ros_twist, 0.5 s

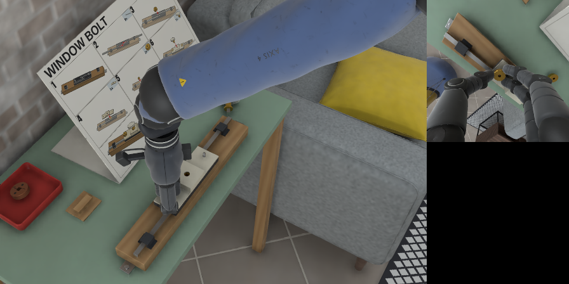R 673 -658 67, 0 0 -100, 31 -95 0, 15, tips 0 -19 177, 15 19 178, -15 18 178. Base. Camera 466 -67 992, 12 -62 -77, -98 -19 0

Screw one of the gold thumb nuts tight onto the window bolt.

twist: {linear: {x: 0.002, y: -0.001, z: 0.000}, angular: {x: 0.01, y: 0.00, z: -1.61}}
gripper: {position: 0.000}
thumb: {thumb_x: 0.000, thumb_y: 0.006, thumb_z: -0.003}
index: {index_x: 0.000, index_y: -0.005, index_z: -0.001}
middle: {middle_x: 0.000, middle_y: -0.003, middle_z: -0.002}
cmd_vel: {linear: {x: 0.000, y: 0.000}, angular: {z: 0.000}}
